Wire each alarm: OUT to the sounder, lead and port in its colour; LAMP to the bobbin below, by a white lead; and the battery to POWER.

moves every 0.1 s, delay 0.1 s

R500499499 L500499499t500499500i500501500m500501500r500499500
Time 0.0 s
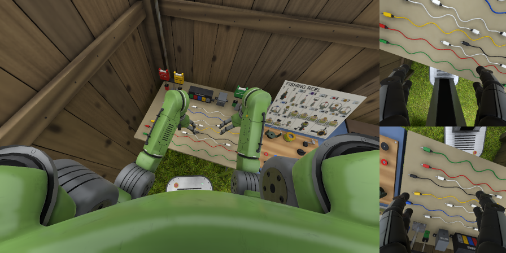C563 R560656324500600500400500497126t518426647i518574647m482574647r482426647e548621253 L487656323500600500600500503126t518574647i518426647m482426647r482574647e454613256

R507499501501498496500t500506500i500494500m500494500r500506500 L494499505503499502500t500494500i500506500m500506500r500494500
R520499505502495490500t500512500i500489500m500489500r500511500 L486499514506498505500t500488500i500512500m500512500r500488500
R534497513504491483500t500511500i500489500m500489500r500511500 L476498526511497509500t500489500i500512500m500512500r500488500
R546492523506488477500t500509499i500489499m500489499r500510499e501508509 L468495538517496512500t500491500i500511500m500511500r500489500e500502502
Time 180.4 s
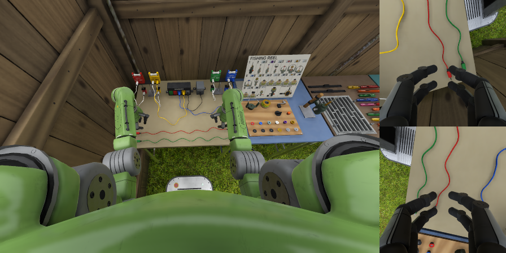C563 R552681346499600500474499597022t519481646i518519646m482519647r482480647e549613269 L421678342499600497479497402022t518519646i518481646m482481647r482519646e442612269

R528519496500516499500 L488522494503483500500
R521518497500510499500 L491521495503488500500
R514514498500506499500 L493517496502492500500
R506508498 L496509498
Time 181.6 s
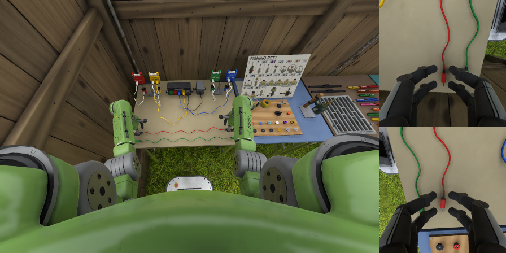C563 R564692345500600500503500600022t519481646i518519646m482519647r482480647e551617270 L415692340500600502503502400022t518519646i518481646m482481647r482519646e441616267

R499515500501506500500 L500515498
R500513499 L500513499
R500510499 L500509499
R500507499 L500506499
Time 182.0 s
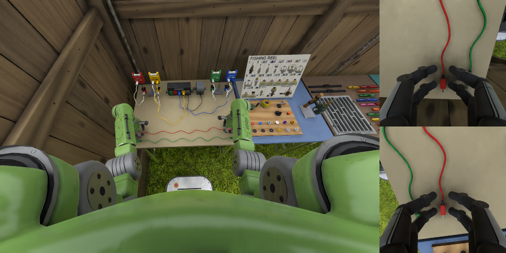C563 R563698345499600500511500599022t519481646i518519646m482519647r482480647e551618271 L415698339500600501503501400022t518519646i518481646m482481647r482519646e441618267

R500503500500500500500 L500503499
R500501499
hold
Rt500502500i500498500m500497500r500503500 Lt500498500i500502500m500503500r500498500
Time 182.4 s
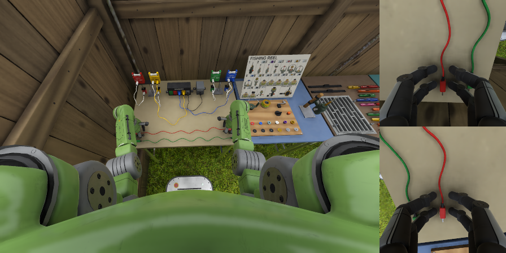C563 R563700345499600500511500599022t519481646i518519646m482519647r482480647e551619271 L415700339500600502503502400022t518519646i518481646m482481647r482519646e441619267

Rt500504500i500496500m500495500r500505500 Lt500496500i500504500m500505500r500496500
Rt500504500i500496500r500505500 Lt500496500i500504500m500505500r500496500
Rt500504500i500495500m500495500r500505500 Lt500496500i500504500m500505500r500496500
Rt500504500i500495500m500495500r500505500 Lt500496500i500504500m500505500r500496500
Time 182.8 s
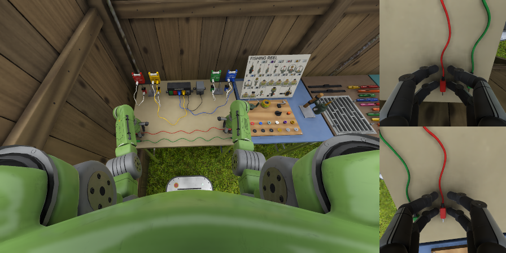C563 R563700345499600500511500599014t519486646i518515646m482514647r482485647e551619271 L415700339500600502503502400014t518515646i518485646m482486647r482515646e441619267

Rt500504500m500495500r500505500 Lt500496500i500504500m500505500r500496500
Rt500504500i500495500m500499500r500501500 Lt500496500i500504500m500501500r500500501
Rt500504500i500495500m500500499r500500499 Lt500496500i500505500r500501500
Rt500504500i500495500m500500499r500500499 Lt500496500r500500499
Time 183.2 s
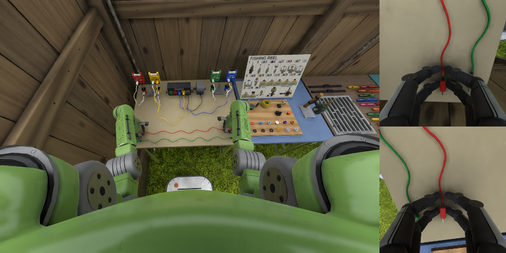C563 R563700346499600500511500599004t519490646i518510647m482513647r482486647e551619271 L415700339500600502503502400004t518510646i518490646m482487647r482514647e441619267

Rt500504500i500495500 Lt500496500i500505500
Rt500504500i500495500 Lt500496500i500505500
Rt500505500i500495500 Lt500495500i500505500
Rt500506500i500494500 Lt500494499i500506499
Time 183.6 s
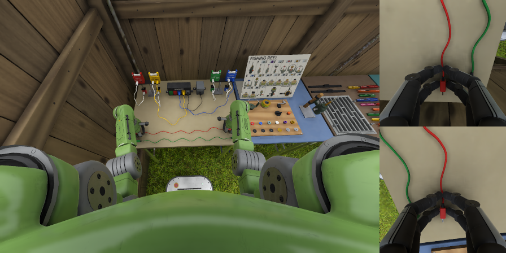C563 R563700345499600500511500599000t519493647i518507648m482514647r482486647e551619271 L415699339500600502503502400000t518507647i518492648m482487647r482515646e441619267

Rt500507499i500493499 Lt500494499i500507499
Rt500511494i500484492m500487495r500513495 Lt500490495i500514493m500513495r500489496
Rt499527483i500462474m500464480r500536480 Lt500475484i500536476m500535479r500467481
Rt499538469i500449451m500450460r500550460 Lt501462470i500550453m500549459r500452462
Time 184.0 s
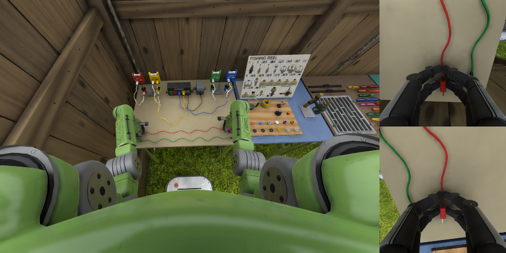C563 R563700346499600500511500599000t519496647i518506648m482512646r482488646e551619271 L415700339500600502503502400000t518505647i518494647m482490646r482513646e441619268

Rt499540466i500447445m500448454r500552454 Lt501460467i500552448m500551453r500449456
Rm500449454 Lt500462468i500550449
Rt500539467
Rr500550455
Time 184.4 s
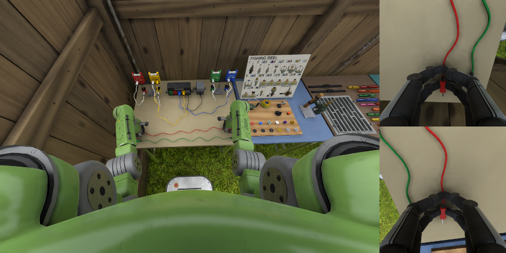C563 R563700345499600500511500599000t518498646i518506648m482511646r482489645e551619271 L415700339500600502503502400000t518503646i518495646m482490646r482511645e441619267

Rt500538468
hold
hold
R500493499 L500493499
R499485499500499500500 L501485499500501500500
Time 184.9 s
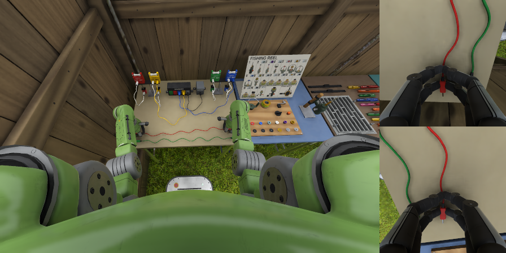C563 R563699345499600500511500599000t518498646i518506648m482511646r482489645e551618271 L415699339500600502503502400000t518503646i518495646m482490646r482511645e441618267

R493478497500495500500 L501478498499505500500
R484475494500490500500 L502476496497510500500
R473479491500484500500 L503478496496515500500
R465484489500478500500 L504482495494520500500
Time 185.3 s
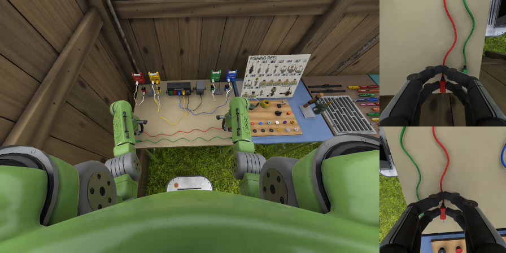C563 R557689343500600501496499600000t518498646i518506648m482511646r482489645e549616267 L416689338499600499490499401000t518503646i518495646m482490646r482511645e441615267

R461487488500475501500 L504483495493523501500r500451458
R460488488500473501500 L504482495493524502500
R460489487500473500500 L504481494493525502500e503497504
R460489487500473500500 L504481494493525503500e503498503
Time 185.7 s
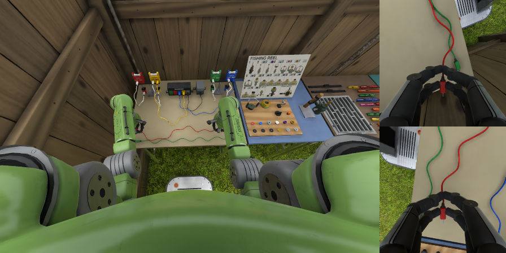C563 R540684339500600501459499591000t518498646i518506648m482511646r482489645e547615261 L417682336495599490456488411000t518503646i518495646m482490646r482511645e442613268

R461489487499473501500e495500495 L504481495493525504500
R461488488500473501500e495500497 L503481495494524504500
R462489489500473500500e495500499 L503481495494524504500
R462488489500473500500 L503481495495525505500
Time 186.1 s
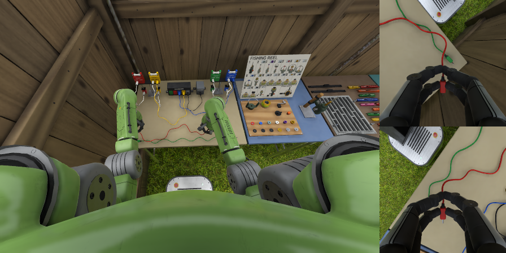C563 R523679334500600501426499567000t518498646i518506648m482511646r482489645e544614259 L418674334484597484428478434000t518503646i518495646m482490646r482511645e444612268

R462489489500473501500 L503482495495525506500
R462489489500473501500 L503481494495524506500
R462489490500473500500 L503482495496524506500
R461490490500474500500 L503484495497524506500
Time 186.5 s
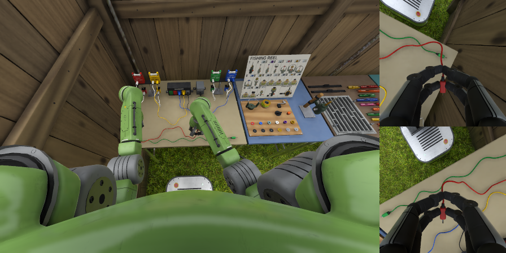C563 R506675330500600501405499532000t518498646i518506648m482511646r482489645e541613260 L419666332470594487412467466000t518503646i518495646m482490646r482511645e447612264

R461493490499476501500 L503487495497522506500
R463497491499478501500 L503491496498520506500
R469501493500484500500 L502497497499516505500
R477503494500490500500 L502502497500511504500
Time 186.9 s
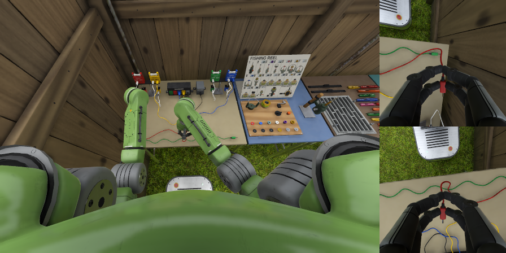C563 R490673326500600500400500501000t518498646i518506648m482511646r482489645e536613264 L420662331459591495409459495000t518503646i518495646m482490646r482511645e449614258

R488502496500495501500 L502503498500506502500
hold
hold
hold
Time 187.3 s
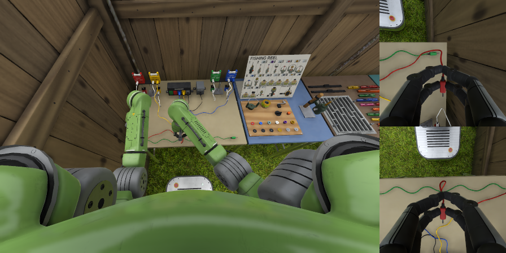C563 R487674325499600500400499496000t518498646i518506648m482511646r482489645e535613264 L420663331457590497410457500000t518503646i518495646m482490646r482511645e449615256

hold
hold
B505500500
B513500500
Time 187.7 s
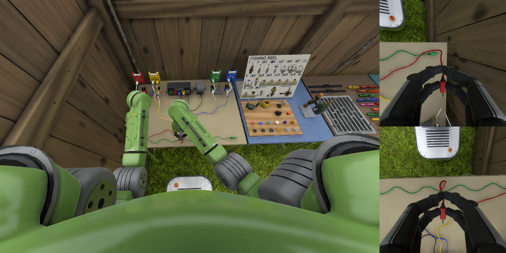C563 R487674326499600500400499497000t518498646i518506648m482511646r482489645e535613265 L420663331457590497410457499000t518503646i518495646m482490646r482511645e449615257

B523500500
B532500500
R500502504 B541500500
B547501501
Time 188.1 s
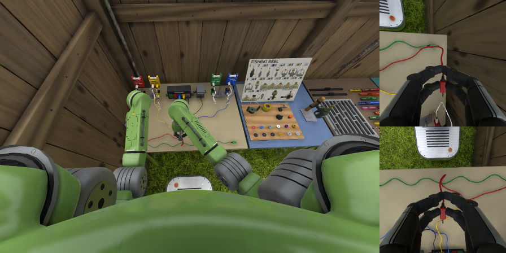C563 R487674326499600501400499497000t518498646i518506648m482511646r482489645e535613266 L420663332457590498410457499000t518503646i518495646m482490646r482511645e449615258

B552501501
B555500500
B556500500
B556501500
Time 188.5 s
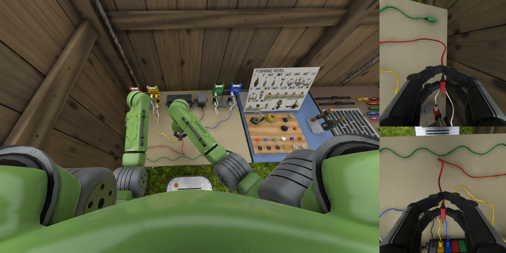C563 R487674325499600500400499497000t518498646i518506648m482511646r482489645e535613264 L420663331457590497410457499000t518503646i518495646m482490646r482511645e449615256

B555501500
B552500500
B547500501
B541500501
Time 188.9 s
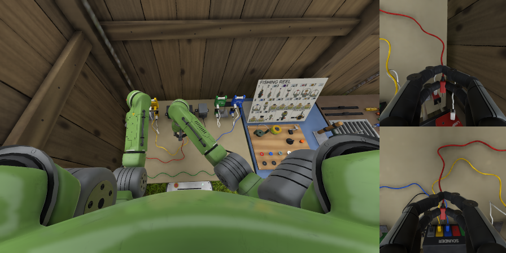C563 R487674325499600500400499497000t518498646i518506648m482511646r482489645e535613263 L420663330457590497410457499000t518503646i518495646m482490646r482511645e449615255

B533500500
B524500500
B514500500
hold
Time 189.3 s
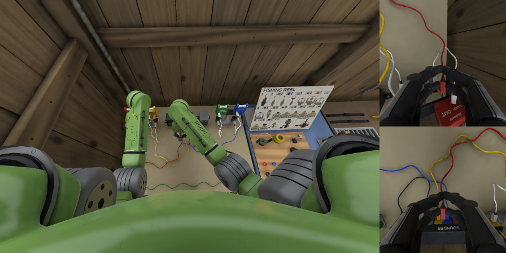C563 R487674324499600500400499497000t518498646i518506648m482511646r482489645e535613262 L420663330457590497410457499000t518503646i518495646m482490646r482511645e449615254

hold
hold
hold
hold
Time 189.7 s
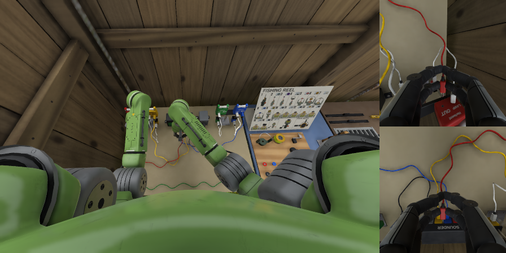C563 R487674326499600501400499497000t518498646i518506648m482511646r482489645e535613265 L420663331457590497410457499000t518503646i518495646m482490646r482511645e449615257

hold
hold
hold
hold
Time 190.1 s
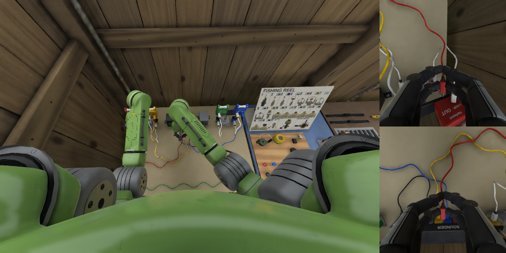C563 R487674325499600500400499497000t518498646i518506648m482511646r482489645e535613264 L420663331457590497410457499000t518503646i518495646m482490646r482511645e449615255

hold
hold
L501499501
L501499503
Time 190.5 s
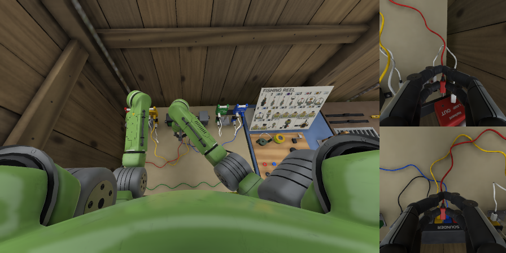C563 R487674326499600500400499497000t518498646i518506648m482511646r482489645e535613265 L420663331457590497410457499000t518503646i518495646m482490646r482511645e449615256

L501499504500499500500
L500500504
L500499504
L501499504
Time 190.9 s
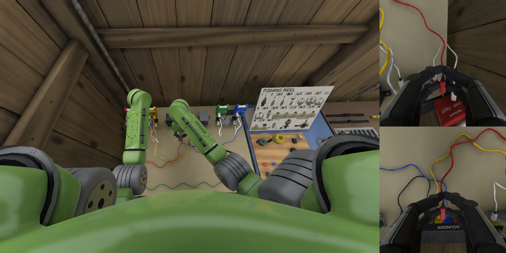C563 R487674325499600500400499497000t518498646i518506648m482511646r482489645e535613264 L420663333457590497410457499000t518503646i518495646m482490646r482511645e449615259

L501499504499500500500
L501499504
L500498504500499500500
L500499504
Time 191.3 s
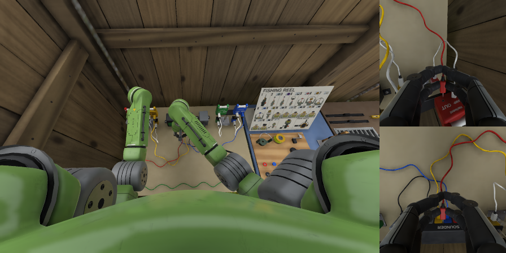C563 R487674325499600500400499497000t518498646i518506648m482511646r482489645e535613264 L420663336457590495410457498000t518503646i518495646m482490646r482511645e449614261

L501499504
L501499504
L501499504
L500499504
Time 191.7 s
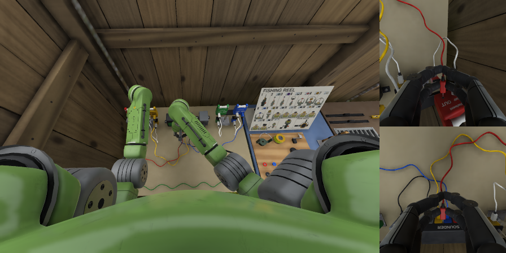C563 R487674325499600500400499497000t518498646i518506648m482511646r482489645e535613264 L420662338457590496410457498000t518503646i518495646m482490646r482511645e449614264

L500500503
L500499503
L501499503
L501499504
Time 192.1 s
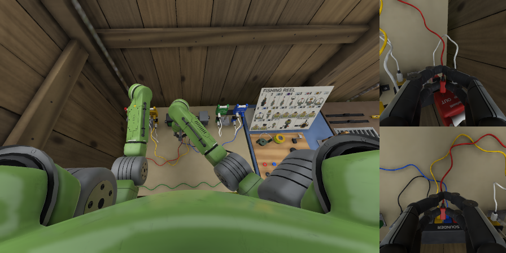C563 R487674325499600500400499497000t518498646i518506648m482511646r482489645e535613264 L420663339457590495410457498000t518503646i518495646m482490646r482512645e449614265

L501498506
L501497507
L501497508
L502497508
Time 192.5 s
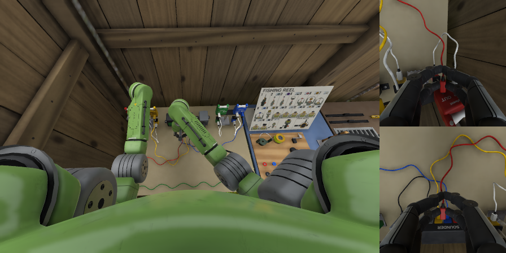C563 R487674326499600500400499497000t518498646i518506648m482511646r482489645e535613265 L420663341457590495410457498000t518503646i518495646m482490646r482511645e449614268

L502496509
L502496510
L502496512
L502495514
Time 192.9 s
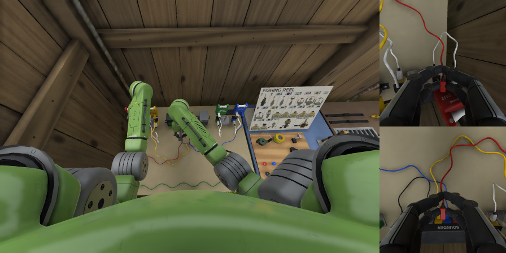C563 R487674326499600501400499497000t518498646i518506648m482511646r482489645e535613266 L420662343457590494410457499000t518503646i518495646m482490646r482511645e449613271

L502496514
hold
L502497511
L502498509
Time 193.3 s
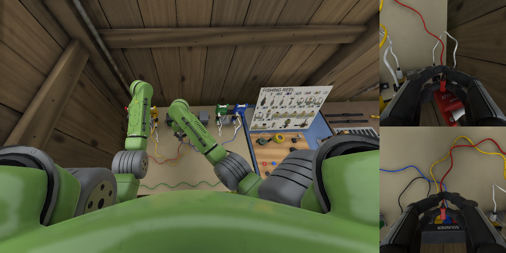C563 R487674326499600501400499497000t518498646i518506648m482511646r482489645e535613266 L420662343457590494410457499000t518503646i518495646m482490646r482511645e449613272

L501499507
L501499505
hold
hold
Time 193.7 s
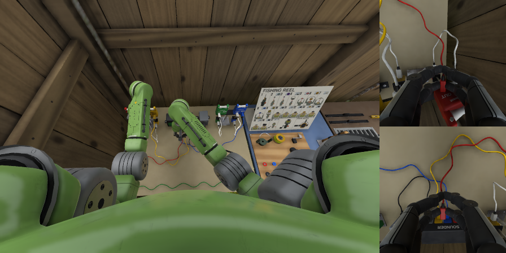C563 R487674326499600500400499497000t518498646i518506648m482511646r482489645e535613265 L420662342457590495410457498000t518503646i518495646m482490646r482512645e449613269

hold
hold
hold
L501499503t501465472i500549454m500549458r500453462
L501500502502501501500t501481487i500532477m500533479r500468481
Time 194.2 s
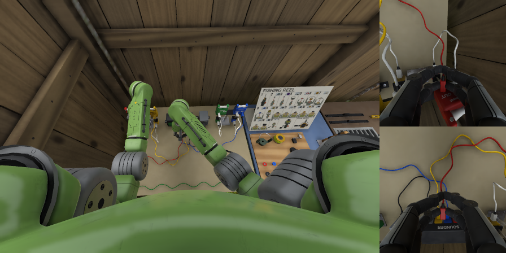C563 R487674326499600500400499497000t518498646i518506648m482511646r482489645e535613265 L420662343457590495410457498000t518503646i518495646m482490646r482512645e449614269

Lt501503498i500503495m500506496r500493497
Lt500514501i500488500m500493501r500505502
Li500486500m500492500r500506501
L501499501i500488502m500492501r500506502
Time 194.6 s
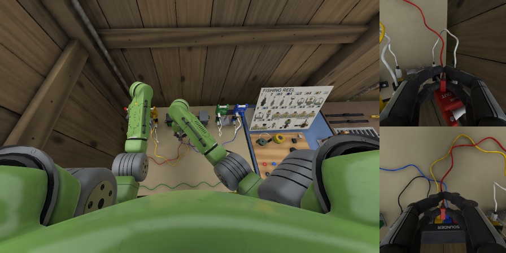C563 R487674326499600500400499497000t518498646i518506648m482511646r482489645e535613265 L420662343457590497410456498010t518514646i518488645m482485646r482515646e449614268

L503495499i500495501m500496500
R500500499 L505489496501500499500m500499500r500501500
R496506503500500497500 L505484492501500496500m500501500r500499499
R490514509499500494500 L502482489501500493500t500502500i500498500m500499500r500500499
